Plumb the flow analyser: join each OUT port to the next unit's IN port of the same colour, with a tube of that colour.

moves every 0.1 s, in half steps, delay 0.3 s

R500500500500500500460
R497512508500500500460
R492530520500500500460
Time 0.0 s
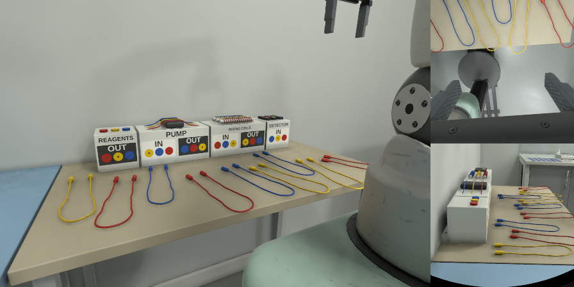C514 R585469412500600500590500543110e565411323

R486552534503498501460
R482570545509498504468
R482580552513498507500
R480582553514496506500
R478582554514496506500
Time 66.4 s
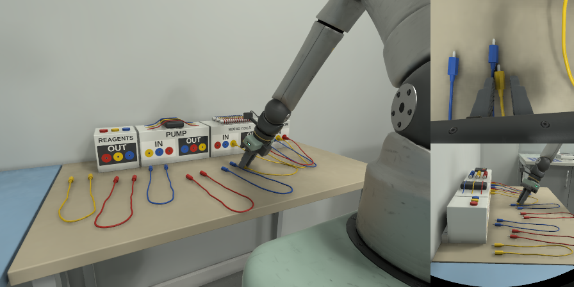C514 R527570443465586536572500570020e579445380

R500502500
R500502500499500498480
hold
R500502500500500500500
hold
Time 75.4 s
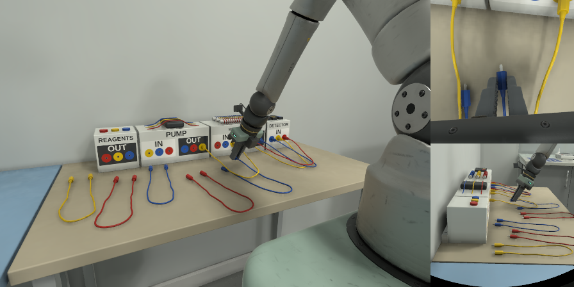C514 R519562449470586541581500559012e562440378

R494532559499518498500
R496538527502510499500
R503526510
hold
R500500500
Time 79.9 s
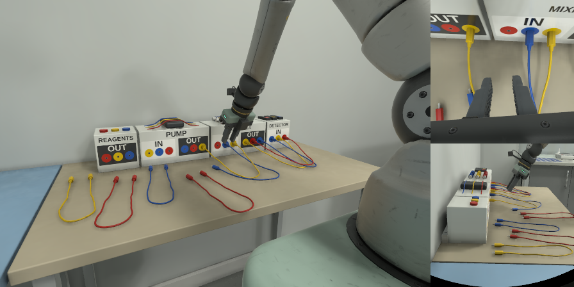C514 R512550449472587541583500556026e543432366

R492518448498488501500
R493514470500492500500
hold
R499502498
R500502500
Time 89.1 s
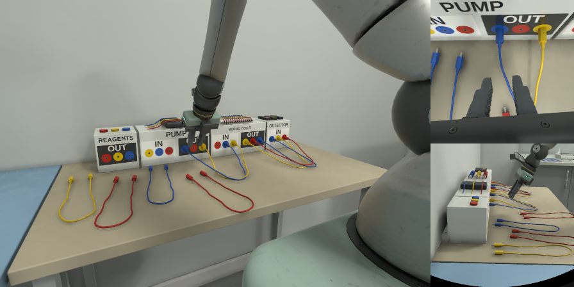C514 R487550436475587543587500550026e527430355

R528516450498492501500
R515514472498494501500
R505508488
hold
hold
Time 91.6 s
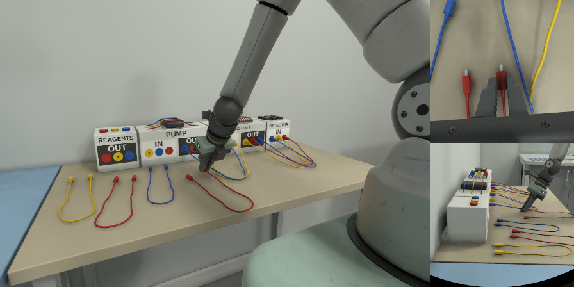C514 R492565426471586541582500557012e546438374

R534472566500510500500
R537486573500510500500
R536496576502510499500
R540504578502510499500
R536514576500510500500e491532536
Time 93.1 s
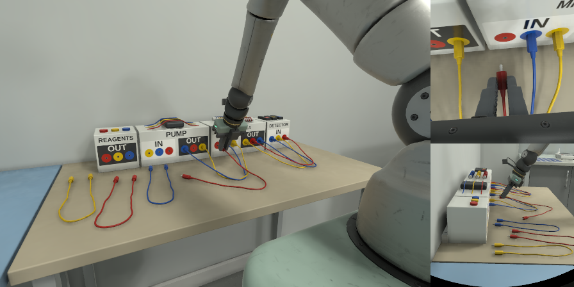C514 R509559460479586547591500541012e535441374

R493500548
R490500534
R493498522
R493498517502500499500
R493498517
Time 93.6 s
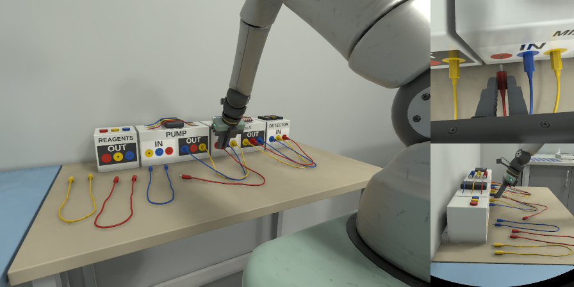C514 R507559468479587546591501541012e530447376

R490498521503500501500
R488498524505500502500
R485498528
R483496533508500503500
R481496537
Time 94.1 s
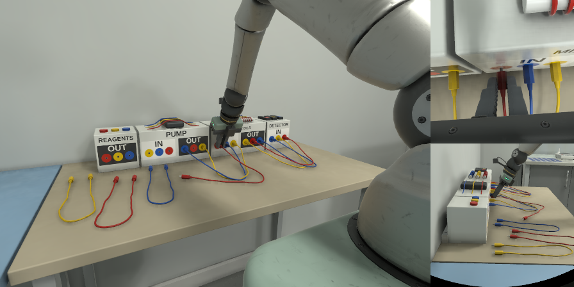C514 R507559471480587545591500541012e527449377

R481494537512500505500
hold
R487494522509500504500
R493496513505500502500
R496498505503500501500
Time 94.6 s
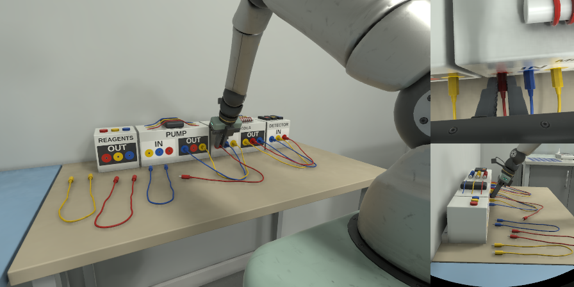C514 R506559472480587545591500541012e527450378

R499500498
R501500497
R501500497500500500500
hold
hold
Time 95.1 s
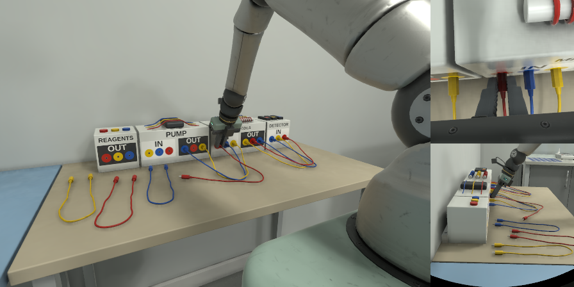C514 R506559472479586546591500541012e528449377

R501500497498500501514
hold
hold
hold
R501498497
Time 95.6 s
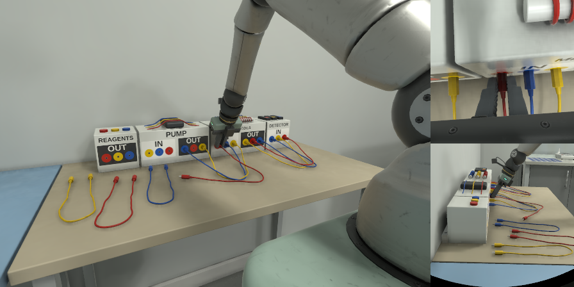C514 R506559472479587546591500541026e528449377

R505480488
R506462477500496500500
R501460462500486500500
R493470447500474500500
R485482440500468500500
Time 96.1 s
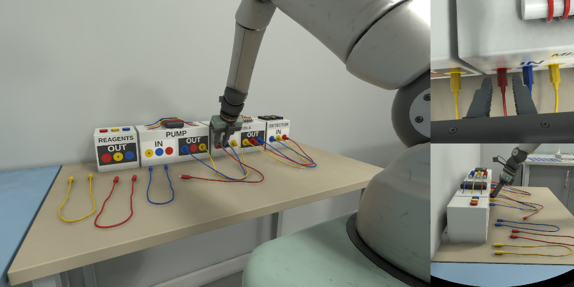C514 R507555469479587545591500542026e529445375

R480490438500466500500
R474496437500464500500e534476487
R474498437500466500500e529480487
R472500436498466501500
R474502437498466501500
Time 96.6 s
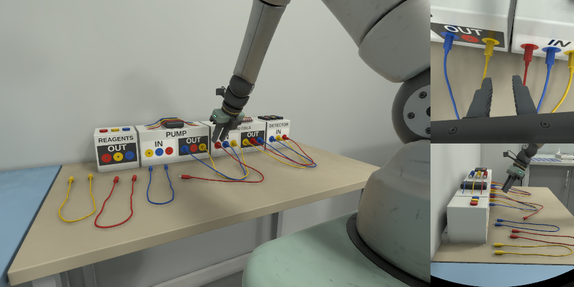C514 R503550455468586539577500564026e539437370

R475502438500466500500
R474504437500466500500
R474506437498466501500
R475508438498466501500
R475510438500466500500
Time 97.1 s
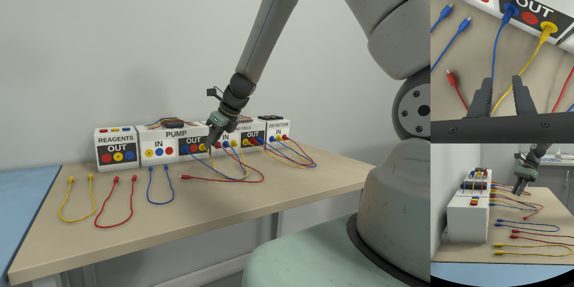C514 R495550435456586525549500587026e549432368

R476512440500468500500
R483512453499476498500
R491512469499482498500
R494508483498490501500
hold
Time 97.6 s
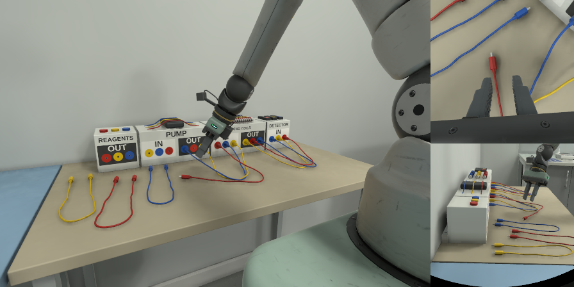C514 R489553419451587511521500598026e551431368

R500500500
hold
R498504501
R487524505
R473546509502500499500
R465560511
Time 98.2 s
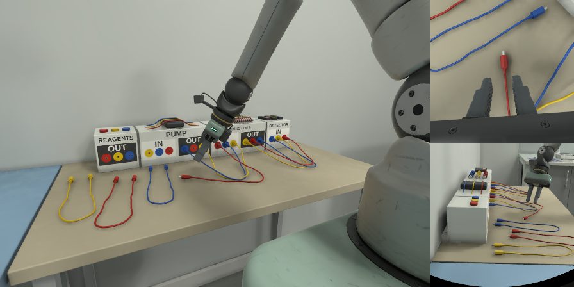C514 R488554417451587508517501599026e552432369

R464560509
R474546506
R484526504
R494510501
hold
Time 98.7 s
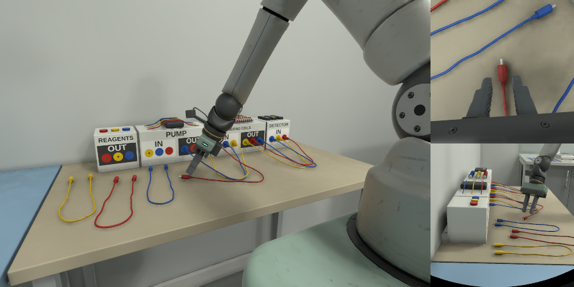C514 R481568419451587508517500599026e548444380

hold
R500500500500502500474
hold
hold
hold
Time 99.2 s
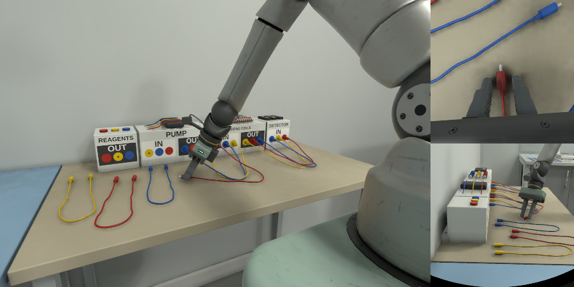C514 R479570419451587509518500598024e547445380

R500498500
R500482500500504500500
R501466502500512500500
R503454505500522500500
R503452510500528500500
R505454518500532500500
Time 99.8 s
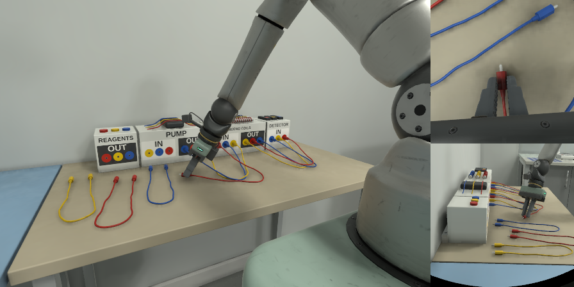C514 R479567420451587510520500598012e547444379

R505458522500534500500e470466455
R507462530500532500500e465474457
R509468536500532500500e464482465
R511480544500532500500e462492474
R511488548502532499500
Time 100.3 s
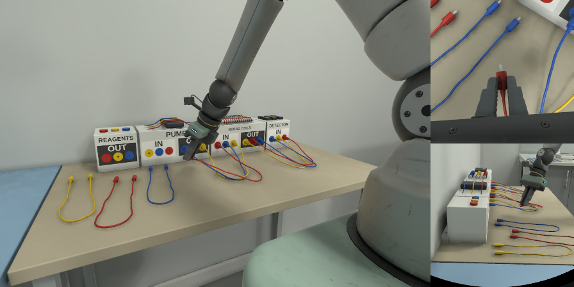C514 R481554425457587525550500587012e541432366

R511496548502534499500
R511500548500534500500
R511508548500532500500
R511514548502532499500
R509520545502534499500
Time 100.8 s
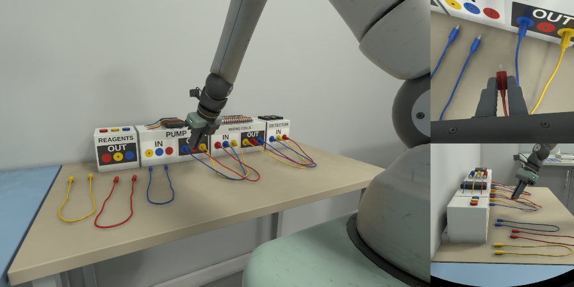C514 R484551438467587537575500566012e529433361

R506528538500532500500
R504532525500522500500
R503528514502512499500
R501516506
R498504501500502500500
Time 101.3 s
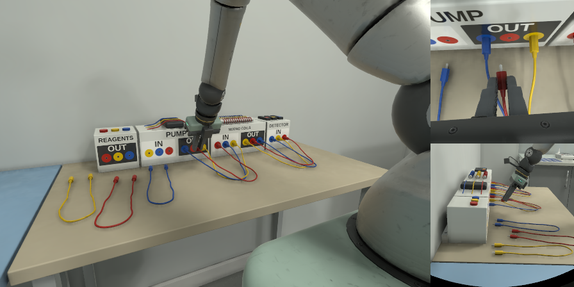C514 R486556448478587545590500544012e517440361

hold
hold
R499502525
R497502547498498501500
R492502542
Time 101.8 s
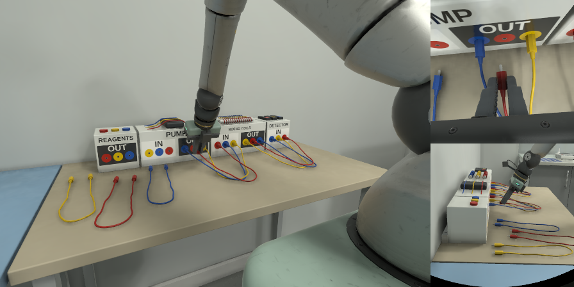C514 R486559450480586546592500540012e514443362

R491500527
R490498521
R491498518503500501500
R493498517
R490496521504502503500
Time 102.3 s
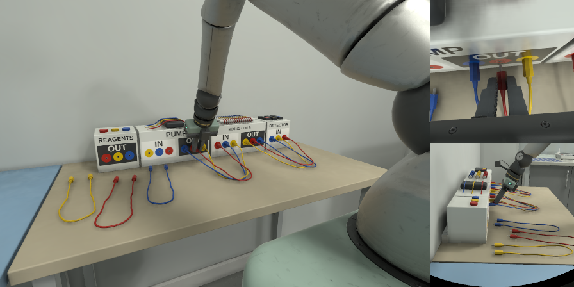C514 R484559459479587545591500541012e511448365

R489496523505500502500
R486494530
R486494534508500503500
R486494534
hold
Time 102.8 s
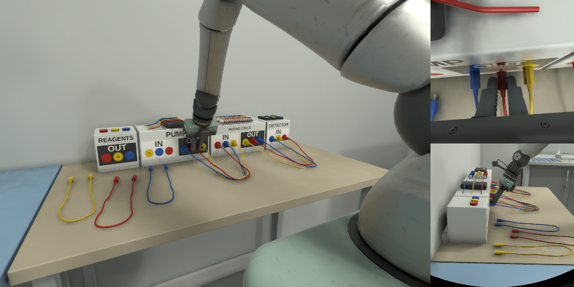C514 R483559461480587544591500541012e509451366

R488494529
R492496520e504500503
R496498509506500504500e502496499
R499498503503500501500e504494500
R502500499e506494499
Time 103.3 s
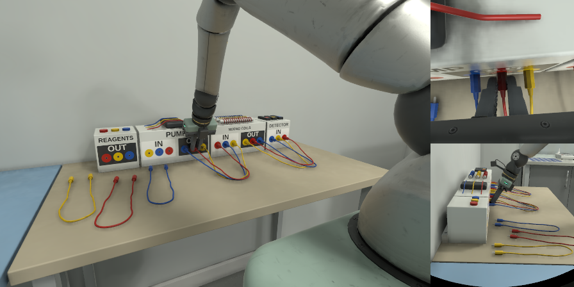C514 R483559462480587545591500541012e508452366

R501500497e504496500
Re503498501
hold
hold
R501500497500500500514
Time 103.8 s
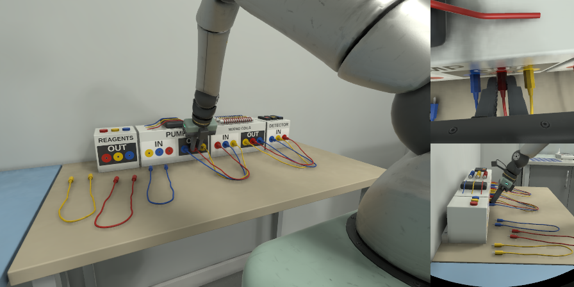C514 R483559462479587546591500541012e508451366

hold
hold
hold
R504490494
R508470485
R497458468500502500500
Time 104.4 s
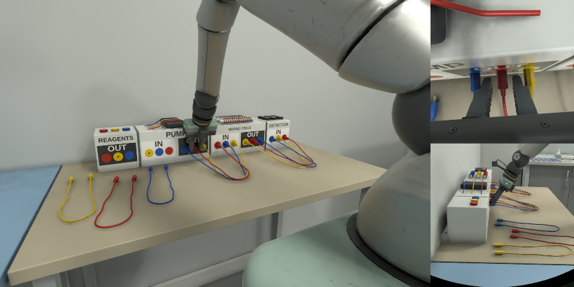C514 R483559461479587546591500541026e509451366

R473462447499504498500
R449474436499506498500
R437486433500508500500
R433496435500508500500
R431500434500506500500
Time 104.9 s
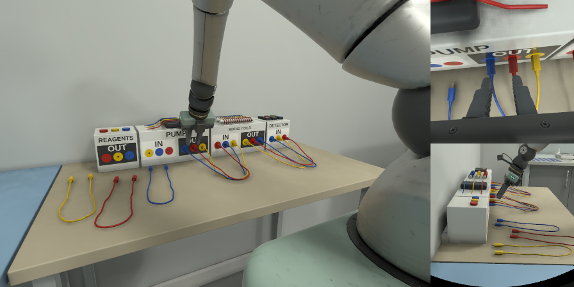C514 R478551450481587546592500538026e505444354

R429502435500506500500
R430502437500506500500
R427502436500506500500
R430502437499508498500e448536421
R430504437499508498500e453540421
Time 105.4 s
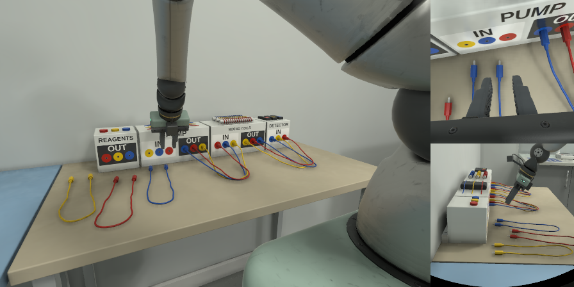C514 R458550432483587547595501532026e491447334

R429506435500506500500e461540428
R431510436500506500500e467542431
R431514434500506500500e471544434
R441514442500506500500
R459512458
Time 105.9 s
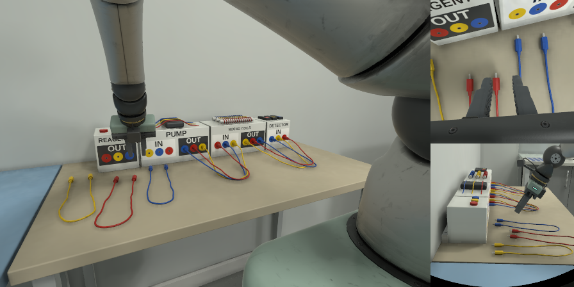C514 R439552414487587548597500526026e480457313

R477510476500502500500
R491506491
hold
hold
R500500500
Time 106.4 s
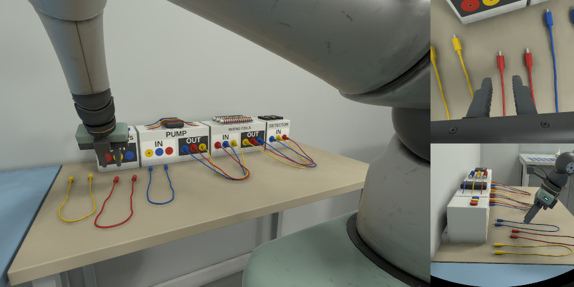C514 R429554404489587548597500522026e476464305

R499504503
R496522513
R493544526503498501500
R491560536
R491562536
R492546529
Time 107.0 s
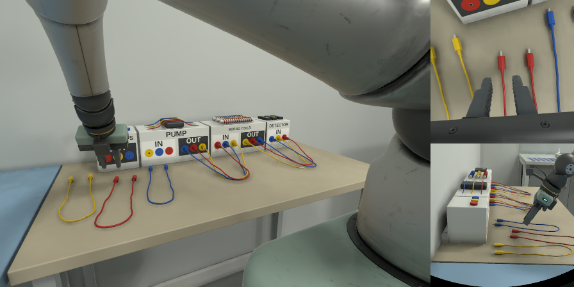C514 R428558406489587548597500523026e474468308

R497524515
R498510505
hold
hold
hold
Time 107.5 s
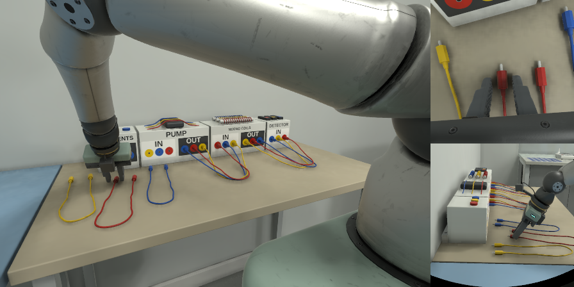C514 R427570413488586549597500523026e472475315

R500500500500500500474
hold
hold
hold
R498488501500498500500
R495468503500494500500
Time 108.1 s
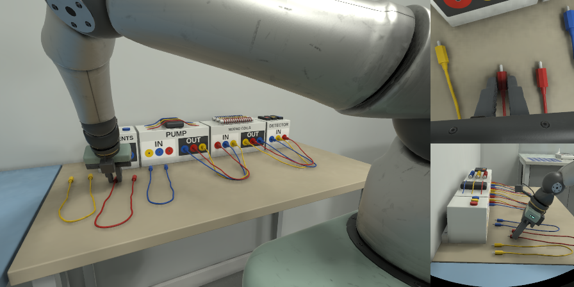C514 R426570413488586549597500523012e472475315

R482456509500488500500e509476509
R464452518500480500500e509482522
R455462523500478500500
R462482522500482500500
R471496515501488502500
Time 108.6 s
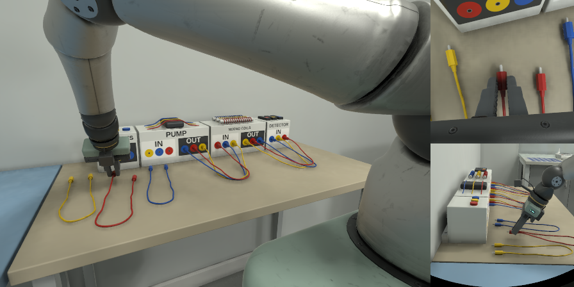C514 R423563414485586548595500530012e473471317

hold
R498500501
hold
hold
R498502526499500498500
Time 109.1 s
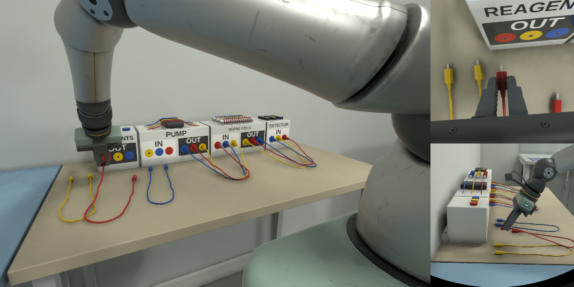C514 R416559418479586546591500541012e474471323

R496502549
R494504546
R491500527
R491498518
R494498519
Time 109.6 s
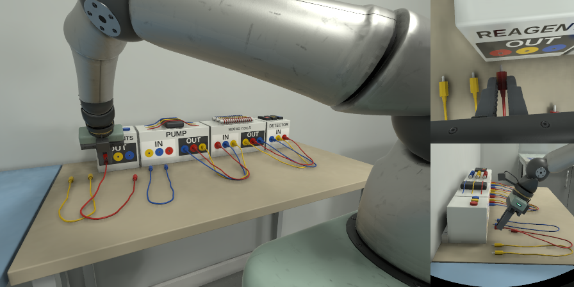C514 R415560426480587546591500541012e474475329

R496498518503500501500
R494498523
R492496529505500502500
R490496532506500504500
R490496537509500504500
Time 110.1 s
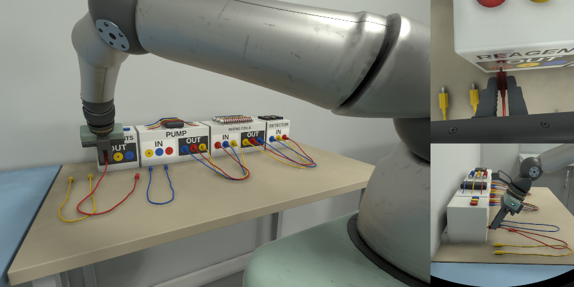C514 R414559429480587545591500541012e474477332

R489496539512500505500
R490496537
hold
R497496520506500504500
R498498510505500502500
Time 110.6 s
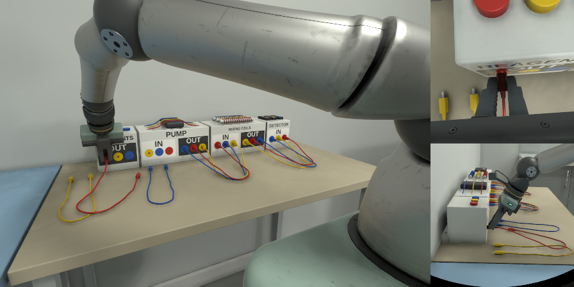C514 R413559430480587545591500541012e474479335

R499500503503500501500
R502500499
R502500499
hold
hold
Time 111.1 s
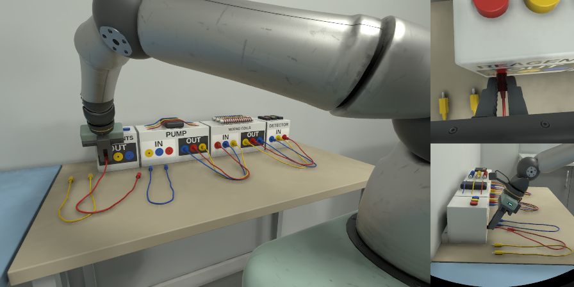C514 R413559430480587545591500541012e474478334

R502500499500500500514
hold
hold
R499500498
R502490495
R506474486
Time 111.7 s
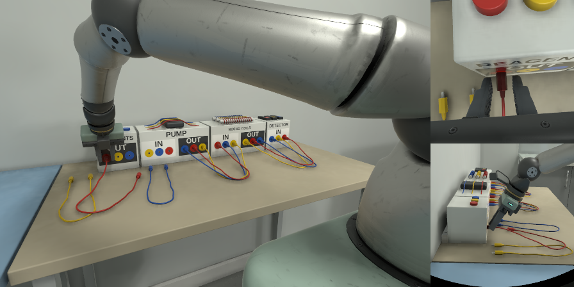C514 R413559430480587546591500541026e474478334

R522464473500506500500e501466462
R544468462500514500500e501458441
R560478456500518500500
R572494456499520498500
R576506459499522498500
